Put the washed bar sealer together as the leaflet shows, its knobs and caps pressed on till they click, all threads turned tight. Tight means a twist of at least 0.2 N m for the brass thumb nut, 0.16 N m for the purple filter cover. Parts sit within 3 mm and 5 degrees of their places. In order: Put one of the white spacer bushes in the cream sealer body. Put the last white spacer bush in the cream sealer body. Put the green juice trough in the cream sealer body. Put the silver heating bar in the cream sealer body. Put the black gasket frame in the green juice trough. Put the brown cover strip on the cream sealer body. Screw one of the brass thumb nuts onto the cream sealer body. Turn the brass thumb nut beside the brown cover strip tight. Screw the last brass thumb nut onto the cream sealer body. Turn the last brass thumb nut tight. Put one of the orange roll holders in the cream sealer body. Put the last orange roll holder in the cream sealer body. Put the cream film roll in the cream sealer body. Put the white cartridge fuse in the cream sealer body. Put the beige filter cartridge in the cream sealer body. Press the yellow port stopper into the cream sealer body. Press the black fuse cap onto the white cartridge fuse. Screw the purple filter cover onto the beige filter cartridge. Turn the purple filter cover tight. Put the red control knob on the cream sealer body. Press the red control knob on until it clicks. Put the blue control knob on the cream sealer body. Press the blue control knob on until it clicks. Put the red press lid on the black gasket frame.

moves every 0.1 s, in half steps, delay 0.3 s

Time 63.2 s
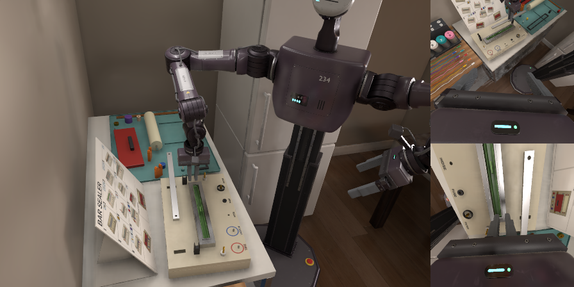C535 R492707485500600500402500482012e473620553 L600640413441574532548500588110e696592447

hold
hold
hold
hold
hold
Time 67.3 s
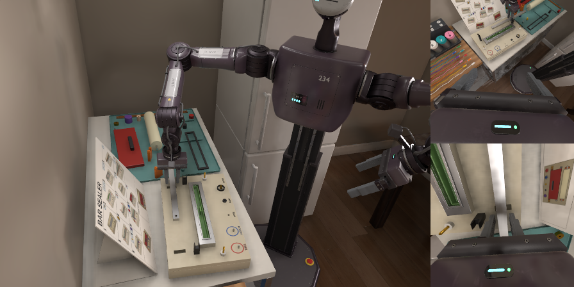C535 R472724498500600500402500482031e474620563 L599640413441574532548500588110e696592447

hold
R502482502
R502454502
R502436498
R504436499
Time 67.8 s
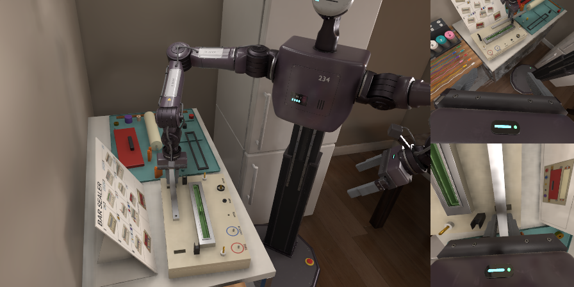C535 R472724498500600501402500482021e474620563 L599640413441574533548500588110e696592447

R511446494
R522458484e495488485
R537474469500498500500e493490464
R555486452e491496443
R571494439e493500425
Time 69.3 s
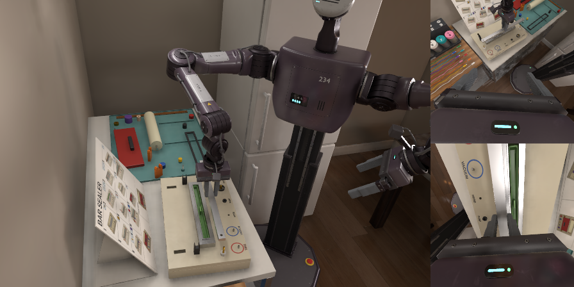C535 R511707464500600500402500481021e477612526 L600640413441574533548500588110e696592448

R502516502
R500508502500500500500
hold
hold
hold
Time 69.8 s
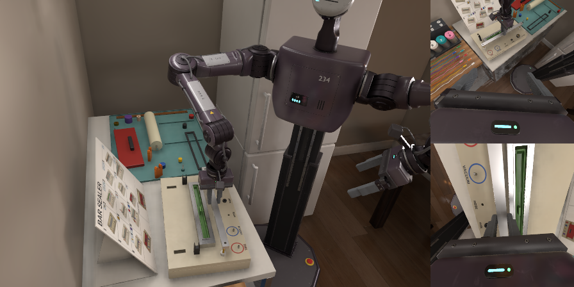C535 R512713462500600500402500480021e479615521 L599640413441574533548500588110e696591448

hold
R499498504
hold
R499496504
hold
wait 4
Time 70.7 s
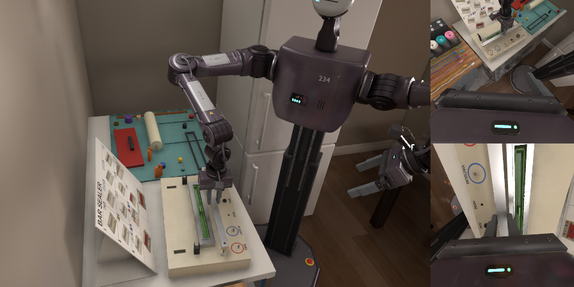C535 R512713462500600500402500481021e479615521 L600640413441574533548500588110e696591448

hold
R499508504
R501516504
R502520502
R500518502
R499512504
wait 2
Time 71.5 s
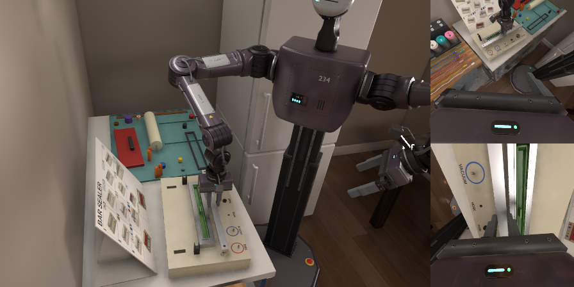C535 R512717462500600500402500481021e479617521 L600640413441574533548500588110e696591448

hold
R500506502
R500516502
R500512502
hold
hold
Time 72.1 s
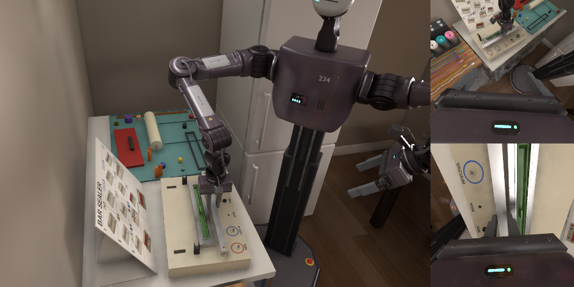C535 R512719462500600500402500481021e480618521 L600640413441574533548500588110e696591448

R501502504500500500510
R501502504500500500509
hold
hold
hold
hold
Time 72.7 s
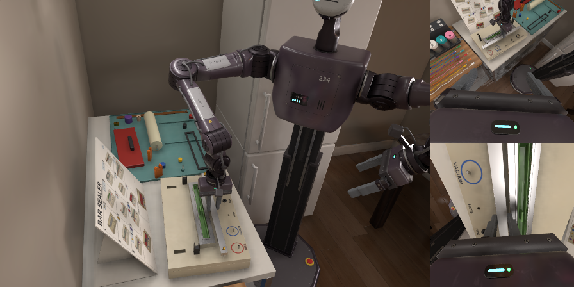C535 R512721462500600500402499481021e480619520 L600640413441574533548500588110e696591448

R497500504
R497492504
R497482504
hold
R502494502
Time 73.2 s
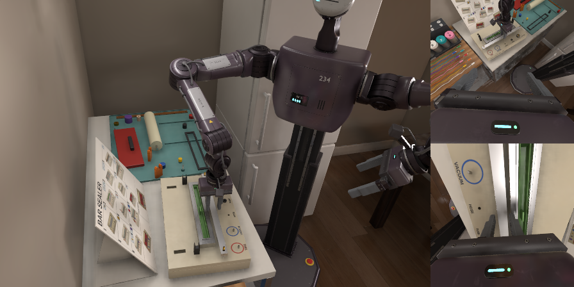C535 R512721462500600500402500481030e480619520 L600640413441574533548500588110e696591448

hold
hold
R496482507500500500536
R493466517
R482464537
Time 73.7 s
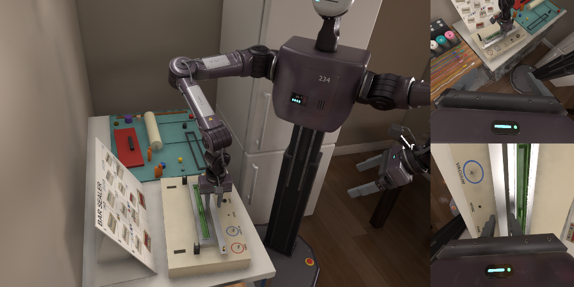C535 R512718462500600500402500481030e480618521 L600640413441574533548500588110e696591448

R471472562500498500500e480480557 Le495496497
R458480585
R453486603502498500500
R455494613502496500500
R461500614502496500500
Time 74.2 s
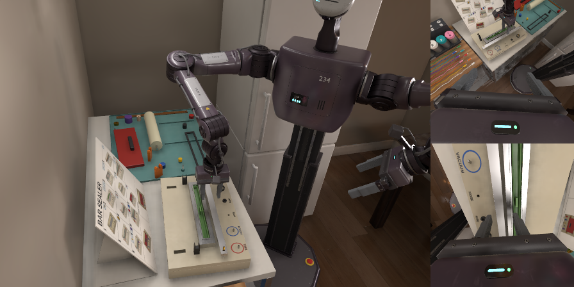C535 R508712469500600500402500480053e476614530 L600640413441574533548500588110e696591448

R467506616502496500500
R474510619502496500500
R484516619
R490522618502498500500
R494528619502496500500
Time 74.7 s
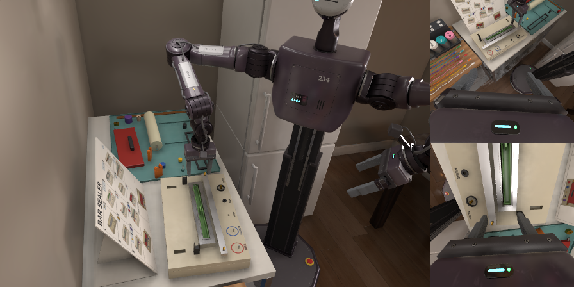C535 R497710499499600501403500477066e474615563 L599639414441574533548500588110e696591448

R501532616502496500500e568504610
R508536612e574500599
R512538604502498500500e572492580
R513536588e562492557
R511534566502498500500
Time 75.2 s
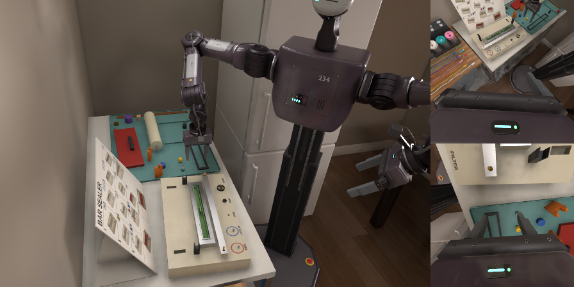C535 R494717532499600502404500474066e489617598 L599639414441574533548500588110e696591447

R508528542
R504522523
R502516511
R501510504e489496494
R502504502e489494492
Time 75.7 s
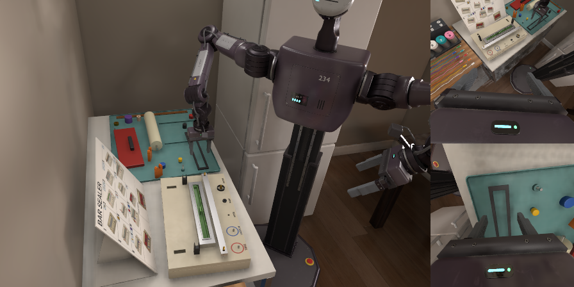C535 R497727553499600504404500472066e503615612 L599639414441574532548500588110e696591447

hold
hold
hold
hold
hold
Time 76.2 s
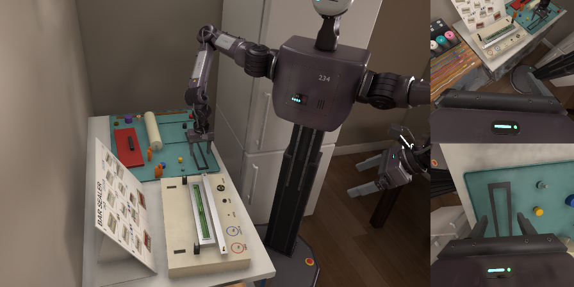C535 R497730554499600504404500472066e502614611 L599640414441574533548500588110e696591447

R502500500
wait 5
R494502531
R486506560498498502500
R480512578
R480516578e544486525
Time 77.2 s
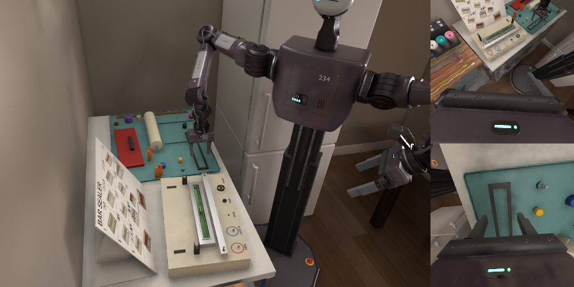C535 R497730555499600504404500472066e502614611 L599640413441574533548500588110e696591447

R485522556
R493526527
R498518510
hold
hold
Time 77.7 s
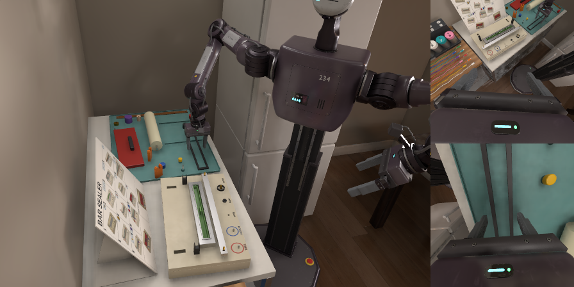C535 R492735572499600503404499472066e513610618 L600639414441574532548500588110e696591447

hold
R502498502
hold
R500500500500500500479
hold
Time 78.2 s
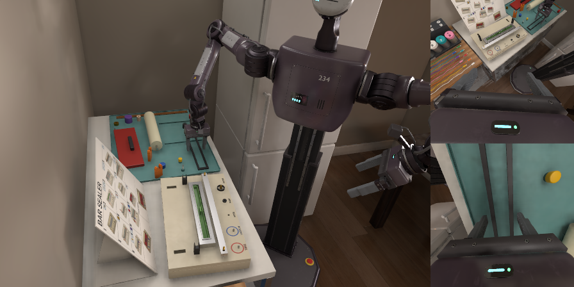C535 R492736573499600503404499471066e512611618 L599640414441574533548500588110e696591447

R502498502
hold
hold
hold
R502488500500500500495
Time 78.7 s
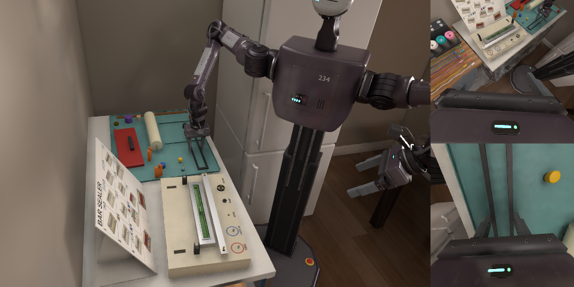C535 R492736573499600503404500471049e512611617 L599640413441574533548500588110e696591447

R500468500
R497452493
R494444478e511490504
R487444461e495500497
R477444442e472508486
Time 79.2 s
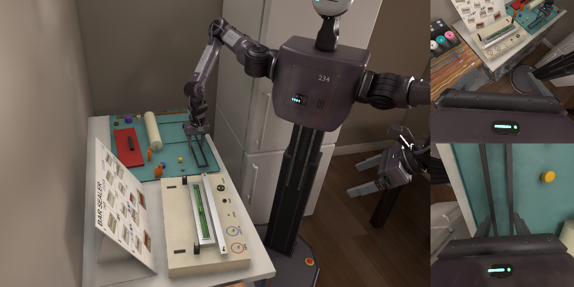C535 R491731572499600503404500471049e514609618 L599639414441574532548500588110e696591447

R468446424498502500500e454516476
R465450409e433522460
R465456399500502500500e416526442
R471462392500504500500e412526429
R476466385498504500500e413522415
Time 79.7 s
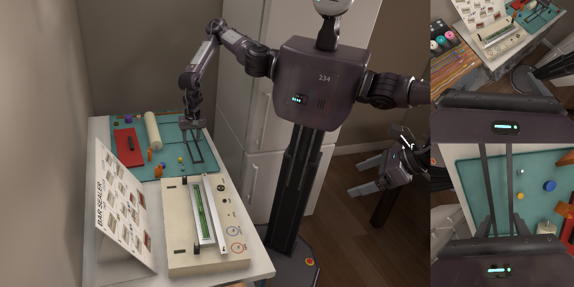C535 R485716557499600502404499472049e510609616 L599639414441574532548500588110e696591447

R485470381e417518404
R494474378498502500500
R502478376498504500500
R515482376
R524484378498502500500
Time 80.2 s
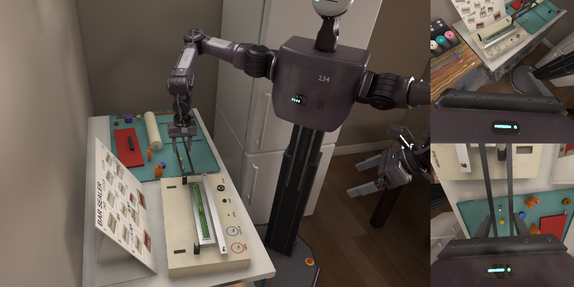C535 R478707525499600502403500475049e488615596 L599640414441574532548500588110e696591447

R534486380498504502500
R548490383e480488367 Le496498497
R556496385498502500500e493468364 Le496498497
R556500393498502500500e508456367
R553506407498502500500e517462383
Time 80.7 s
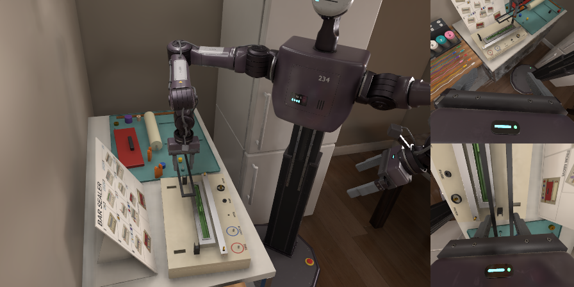C535 R484703491500600501402500478049e474617564 L599640413441574532548500588110e696591448

R546510424
R538518444498502500500
R527524465
R516528479
R508534489
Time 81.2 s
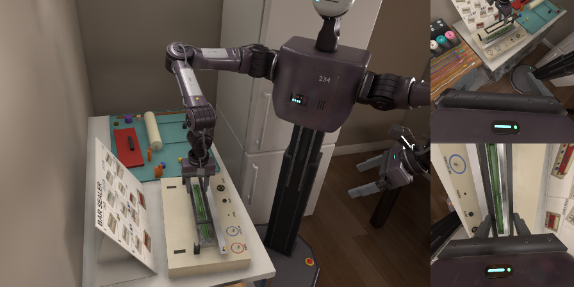C535 R498705464500600501402500480049e476609532 L600640413441574533548500588110e696591448

R502536498
R500534500
R500528502
R500518502
R501508504
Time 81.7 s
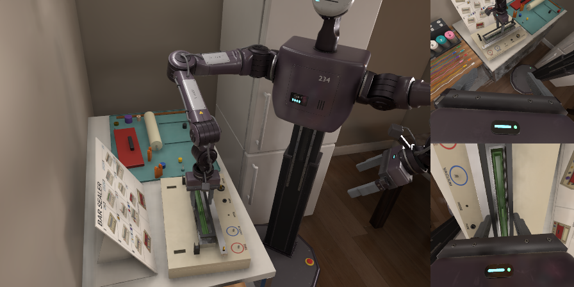C535 R501714459500600500402500481049e479613523 L600640413441574532548500588110e696591448

hold
hold
hold
hold
hold
R497498504
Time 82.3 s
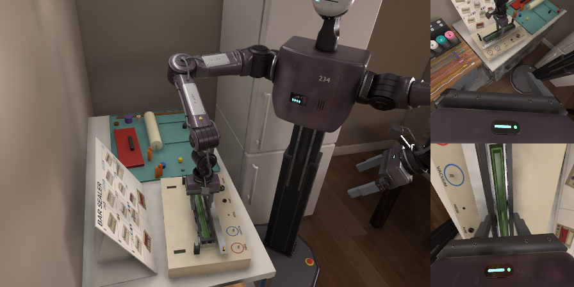C535 R501717459500600500402500481049e479616522 L600640413441574533548500588110e696591448

hold
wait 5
R501508504
R501516506
R499512504
R500504502
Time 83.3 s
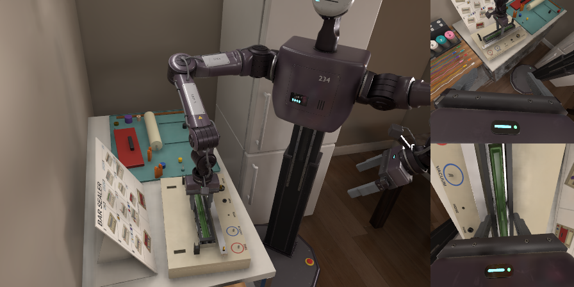C535 R501717460500600500402500481049e479616523 L600640413441574533548500588110e696591448

hold
hold
R501500504500500500510
R501500504500500500509
hold
hold
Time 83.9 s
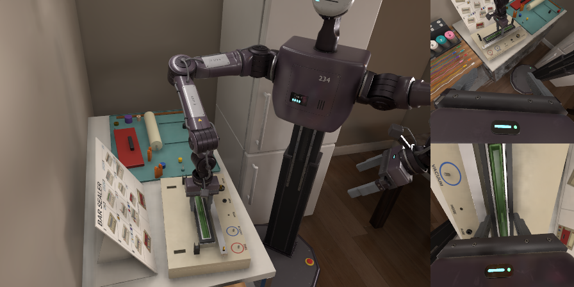C535 R501720460500600500402500481049e479617522 L600640413441574533548500588110e696591448

R500490502
R500474502
R500466502
R500468502
R502476502
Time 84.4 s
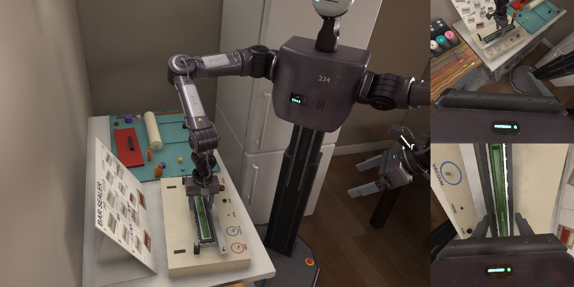C535 R501719460500600500402500481058e479617523 L599640413441574533548500588110e696591448

hold
hold
hold
R500498502
R500498502 B499499500
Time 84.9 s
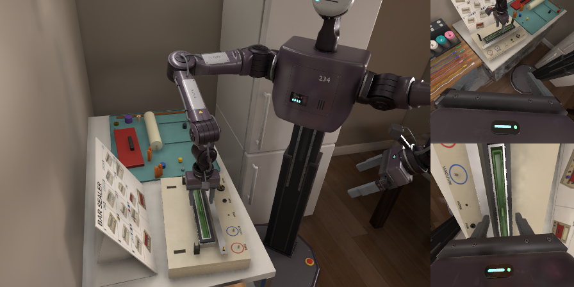C535 R501713460500600500402500481058e478614524 L600640413441574533548500588110e696591448

B493493500
B483483500
B473472500
B467466500
B465464500
B469469500
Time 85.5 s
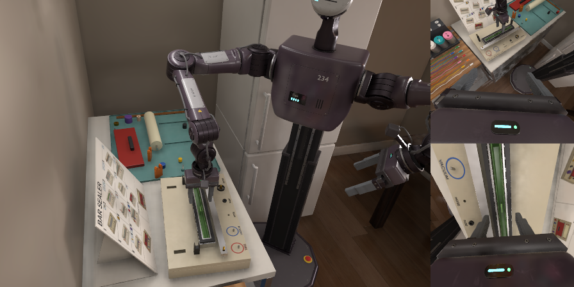C535 R500713465499600501402499480058e477614529 L598640418441573533548499588110e695591452

B478478500
B491490500
hold
hold
R502500498500500502500
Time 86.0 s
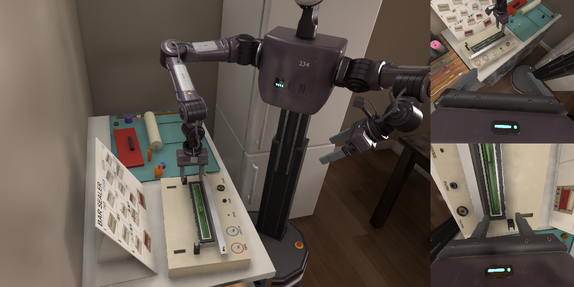C535 R491712490500600499402500481058e469614551 L589638444441574532548501588110e687591475

R500496512
hold
hold
hold
hold
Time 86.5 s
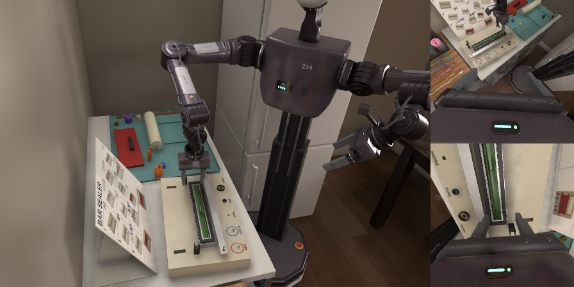C535 R492713486499600500402499480058e469614551 L591640440441574533548500588110e687591475

hold
R498484508500502500500
R495468524500504500500
R485468546500510500500
R476478571500518500500
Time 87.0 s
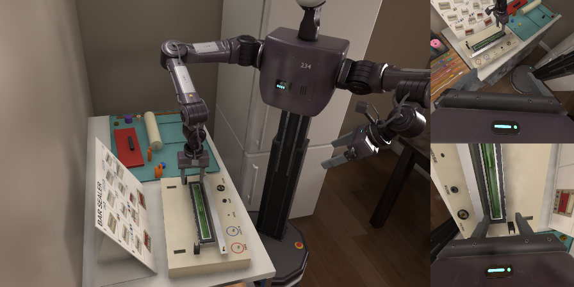C535 R492713487499600500402499481058e469614551 L590640440441574533548500588110e687591475

R465488593498524500500
R458496610500528500500
R456500618500530500500
R458500618500530498500
R461502621500530498500
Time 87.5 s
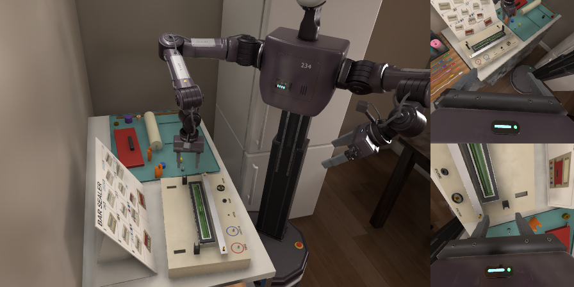C535 R487706502499600499400499494058e464612568 L590639441441574532548500588110e687591475

R463502621502530500500
R467502622502530500500
R469504622500530500500
R472506621500532500500
R474504621500532500500e572494596
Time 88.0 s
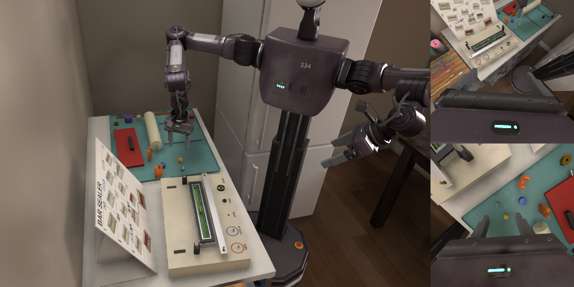C535 R474707538499600500403499525058e468616604 L590639441441574533548500588110e687591475

R475504624500530500500e574472580
R477504624502530500500
R479506624502532500500
R481508623500532500500
R485508624500530500500e579488544
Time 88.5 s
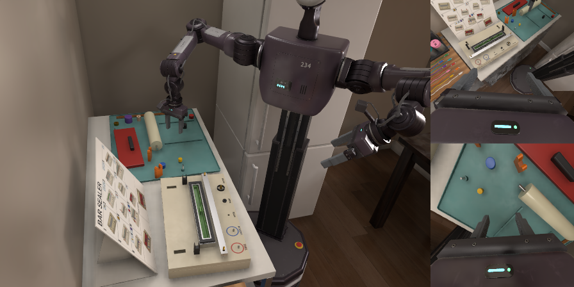C535 R467708568500600500413500550058e488614634 L590639441441574533548500588110e687591475

R487508624500530500500e573490535
R489508624500530500500e566490528
R491510625500530500500e553490519
R494512623500530500500e544484513
R498512622500530500500e518458500
